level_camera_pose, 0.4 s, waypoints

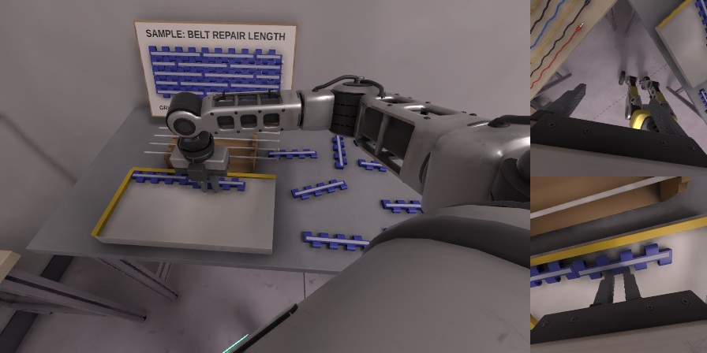R -135 435 319, 0 100 -1, 100 0 -7, 17. L -376 114 -38, 0 100 0, 85 0 53, 110. Base. Head -32 51. Camera 484, 0 78 63, 100 0 0
R466609330500600499600500493017 L406528240500600500585500553110 B500500500 E500500

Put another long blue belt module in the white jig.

R466609332500600499600500493000 E501500
